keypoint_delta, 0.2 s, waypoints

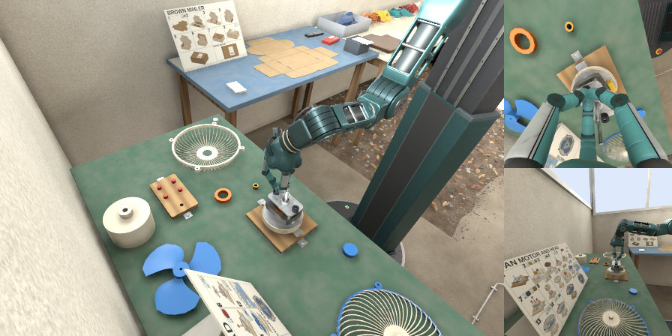R 102 575 530, 0 100 0, 93 0 -37, 0, tips 0 -6 153, 6 3 153, -6 4 152. Base. Camera 1479, 3 69 72, 100 -5 0

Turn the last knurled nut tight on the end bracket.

R501510500513500524491500476t500516491i480488485m520488486 B500500501
